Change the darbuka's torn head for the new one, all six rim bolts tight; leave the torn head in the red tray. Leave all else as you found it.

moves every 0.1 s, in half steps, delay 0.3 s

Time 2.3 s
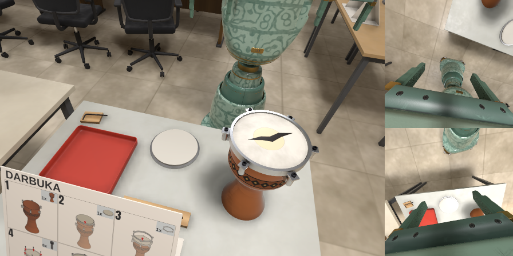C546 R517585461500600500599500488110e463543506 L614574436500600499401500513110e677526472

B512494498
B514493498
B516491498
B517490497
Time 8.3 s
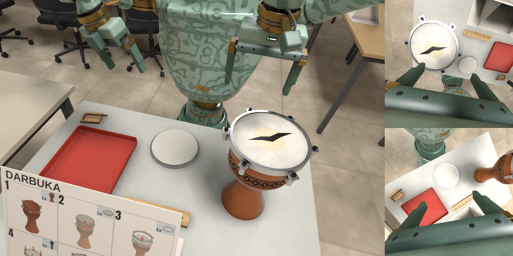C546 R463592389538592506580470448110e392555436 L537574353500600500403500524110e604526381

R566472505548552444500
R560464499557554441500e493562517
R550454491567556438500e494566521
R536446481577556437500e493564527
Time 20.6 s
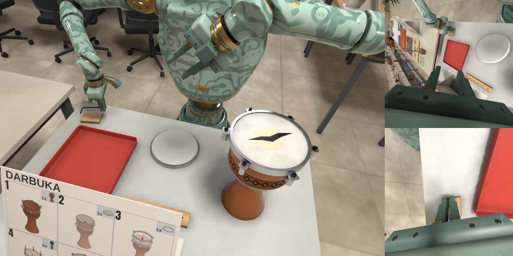C546 R418669433500600502510502401005e388586492 L494580376431571516569571484040e604551370

R511498488502484501500e502522487
R511498486502482501500e503524482
R514496483504480501500e504528480
R515496481504478501500e505530475
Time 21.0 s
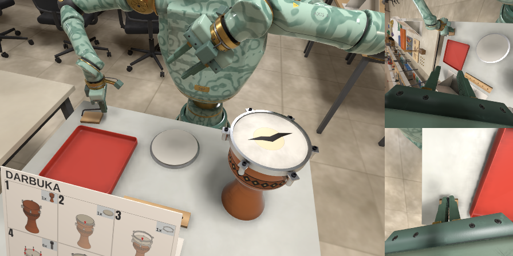C546 R419669431500600504519504402005e388590490 L494580376431571516569571484040e604551370

R516496478504474501500e506532471
R520496475505470503500e506534465
R521492473507466504500e508536458
R524490468507462504500e512538448
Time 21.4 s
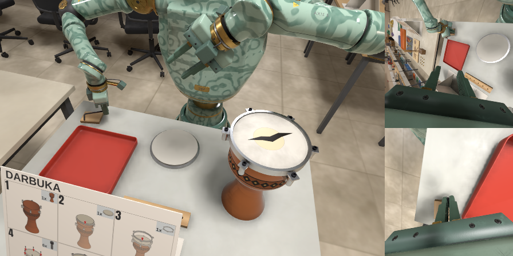C546 R422669427498600507534507406005e389595486 L494580376431571516569571484040e604551370

R528488462507456504500e513538440
R532484455508450506500e516536428
R537480449509442508500e519532417
R543474441507432510500e526528405
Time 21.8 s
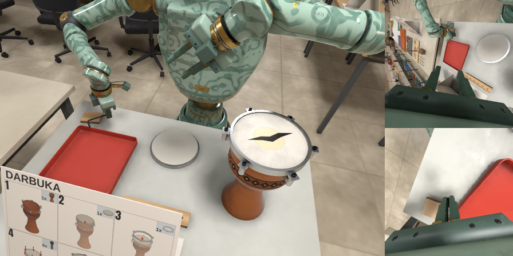C546 R426667421493599510556513418005e391603477 L494580376431571516569571484040e604551370

R547466434506422513500e530518397
R550458429504414513500e530502391
R554450423505404515500e529486389
R559440418501390518500e532472390
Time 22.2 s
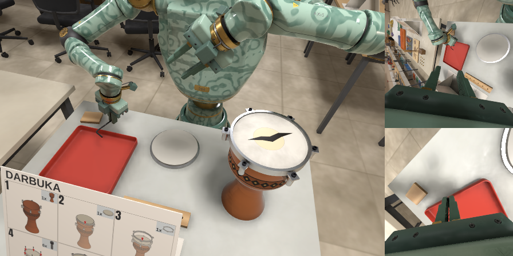C546 R434663410482598510585521452005e395609460 L494580376431571516569571484040e603551370

R561434417497384518500e529462408
R556436429492394515500e520462434
R548442444491406513500e510464455
R543448454492416509500e502466472
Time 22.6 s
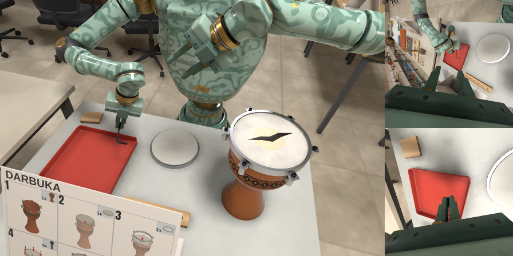C546 R445652393468595494592533521005e401607437 L494580376431571516569571484040e603551370

R542452458492422507500e495466483
R538452461491426505500e491464490
R538454466490428503500e485462498
R536452468490432501500e482462503
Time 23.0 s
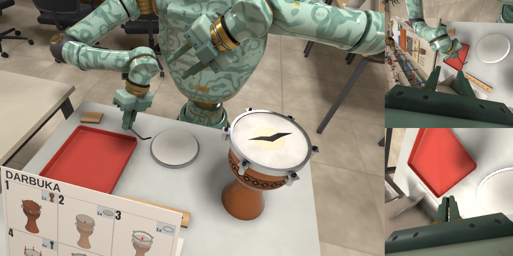C546 R455641381473591468557542571005e404599426 L494580376431571516569571484040e603551370

R538454472488434502500e481460506
R536454475489434499500e479462513
R535452477489436499500e479464515
R531452478491440497500e480464516
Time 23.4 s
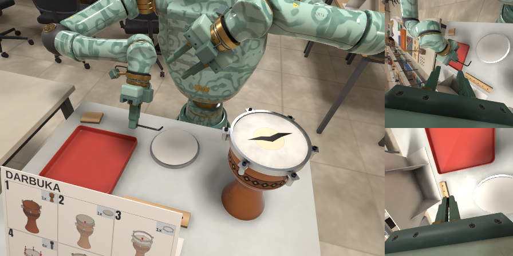C546 R463631374490588453515548586005e402591424 L494580376431571516569571484040e604551370

R532454482490442495500e482464516
R531454484492446494500e482466516
R527454486492448494500e487466512
R525456486492452494500e488464510
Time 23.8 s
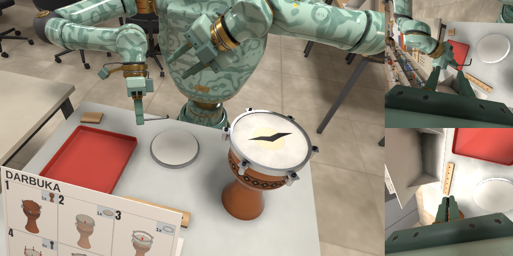C546 R470622369513584448476554581005e398583426 L494580376431571516569571484040e604551370

R524458489491454492500e492466509
R522458491494458493500e497468503
R519458492496462493500e500472500
R517462493496464493500e500474500
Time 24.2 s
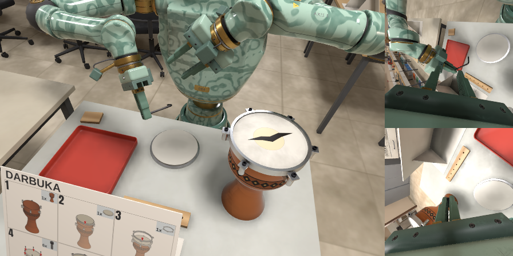C546 R476613366534581452451559564005e395576428 L494580376431571516569571484040e604551370

R515464493496466493500e503474497
R513464496496468493500e505476494
R513466496496472493500e505476494
R511468495496474495500e505476494
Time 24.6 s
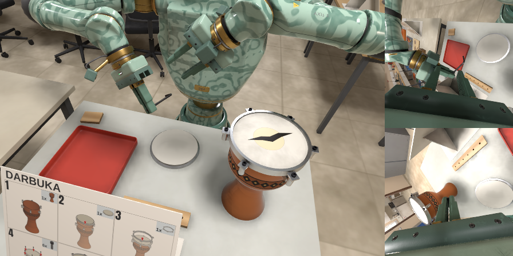C546 R480606364550578461438563547005e395569428 L494580376431571516569571484040e604551370

R510468497496476495500e508478491
R508470498496478495500e508480491
R506474498498480494500e507478494
R506476498499482496500e507480494
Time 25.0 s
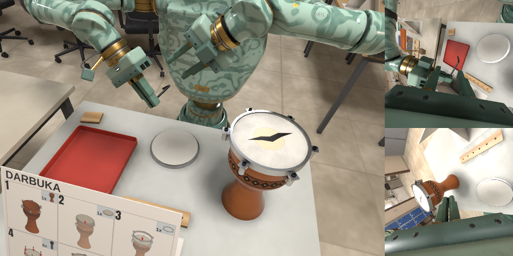C546 R483598363561574472432567531005e396563427 L494580376431571516569571484040e604551370

R504480499499484496500e507484494
R504482499499488498500e507486494
R502486499499490498500e507488494
R502488499499492498500e503492497
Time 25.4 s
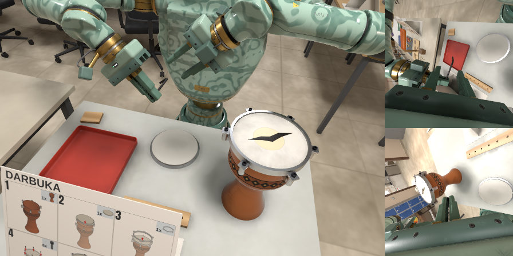C546 R484594363566572479431569522005e397560426 L494580376431571516569571484040e604551370

R502490499e503494497
R501494502500498500500e503496497
R501496502500498500500e500500500
R501498502
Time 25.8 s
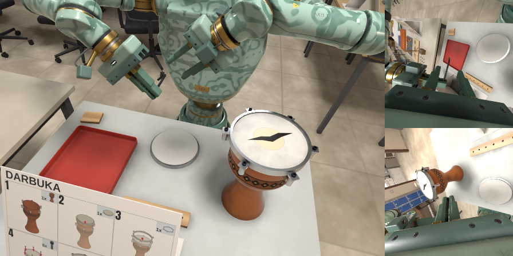C546 R484591362569571483431571517005e398558425 L494580376431571516569571484040e604551370

hold
hold
L486510510500500500485
L472524519
L461536524498502501500
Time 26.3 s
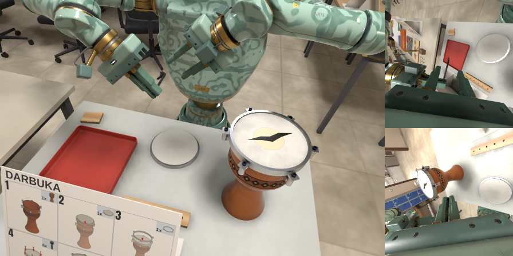C546 R484591362569571484431571516005e398557425 L494580376431571516569571484040e604551370

L457538523
L464534519
L474524512498500501500
L487512504
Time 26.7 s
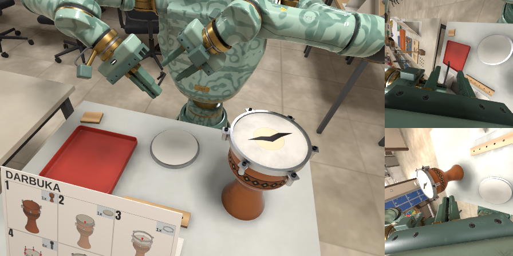C546 R484591362569571484431571516005e398557425 L489585379431571516569571483040e599552368

L496504501498500501475
hold
L502498501500500500500
L501498502
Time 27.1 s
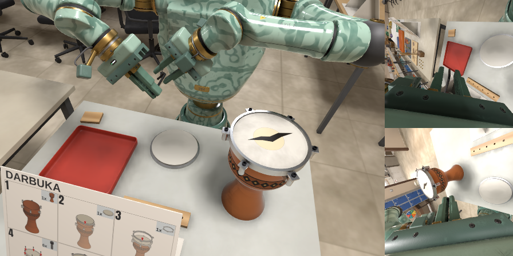C546 R484591362569571484431571516005e398557425 L483590382431571516569571482025e593554366

hold
hold
hold
R500500500500500500525
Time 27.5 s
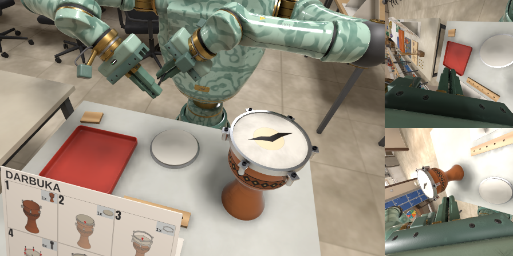C546 R484591362569571484431571516005e398557425 L483590382431571516569571482004e593554366

hold
hold
R501498502
R491488505
R475472507
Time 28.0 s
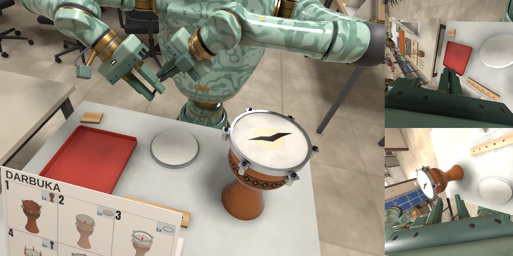C546 R484591362569571484431571516030e398557425 L483590382431571516569571482004e593554366

R455476511491498498500
R439504512479496498500
R450548509462492499500e460548560 L512500498499500498500
R481592499449490498500e467566552 L536498493498500492500
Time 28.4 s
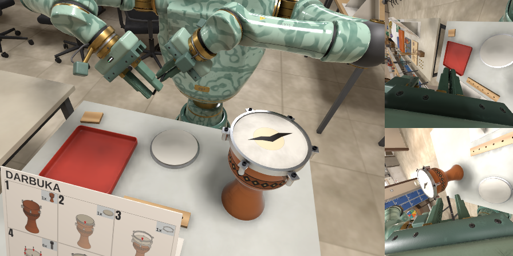C546 R482588363569571484431571516030e397557426 L483590382431571516568571482004e593554366

R523612493442490501540e482574530 L571498485496500480500
R556610492438492502540e498572507 L602498478494500466500
R574592495441494505540e511566486 L616498476491500457500
R582568501447494505540e522578477 L610496477491500457500
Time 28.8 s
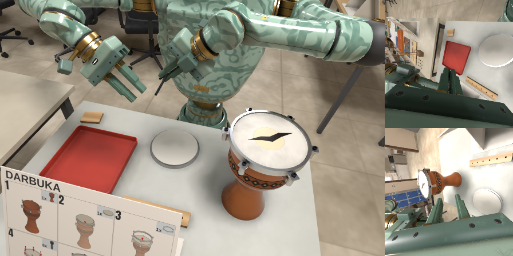C546 R473597364571564471432573495030e390566437 L486590381433572515570569482004e596553367

R582554502454496506500e532604480 L601498480492500459500
R588552501452498506500e548634486 L606496479492500459500
R596556498448500509500e569656494 L616496476491500455500
R603558496445504510500e592666508 L618494475491500455500
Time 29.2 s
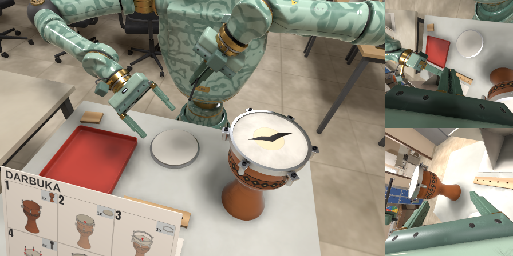C546 R486616363572550452431562463109e392581435 L508590376453588511585548479004e606545372

R606562497441508513500e614666526 L612492477491498457500
R608566499440510516500e632656544 L591494483493498464500
R610566498441512518500e649638560 L566496489494500473500
R604562500451512517500e647608565 L539496492497500482500
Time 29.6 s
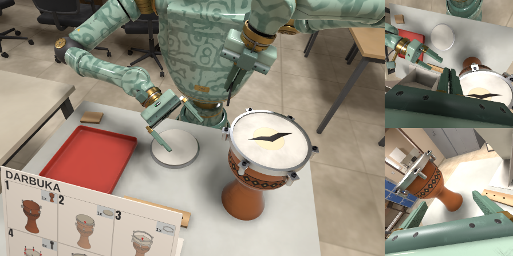C546 R506627362570535437428540443110e405610433 L530589371480598504595520477004e613538379

R595558505470508511500e631574555
R579548506485504505500e603544536
R555534502e571524520 L500500500
R534520500
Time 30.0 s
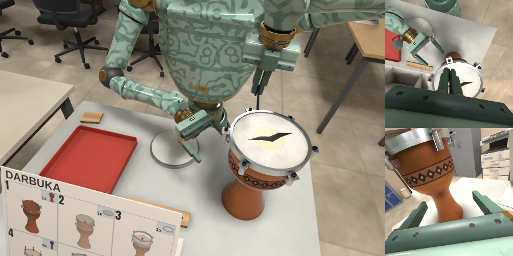C546 R527640361562514423422506438110e433637443 L545588368499600500597501478004e616534383

hold
hold
hold
hold
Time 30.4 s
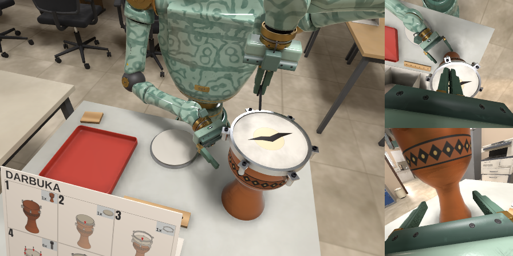C546 R539648362560510421420500440110e449643448 L545588368500600500598500478004e616533383

hold
R512502484
R525504463
R539506442
R545508434
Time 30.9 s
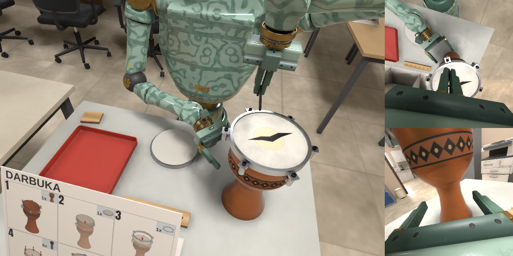C546 R540648361560510421420500440110e449643448 L545588368500600500598500478004e616533383

R545508441
R536506454502500501500
R526504467
R518502478
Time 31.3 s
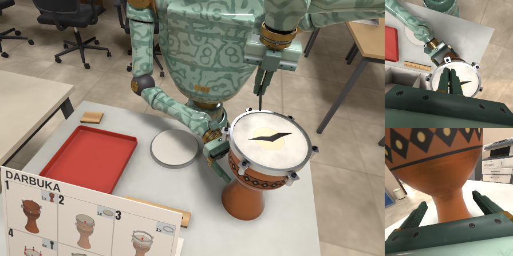C546 R548650349560510421420500440110e459642441 L545588368500600500598500478004e616533383

R509500489
R503500497500500500460
R500500500500500500460
R501500502500500500460
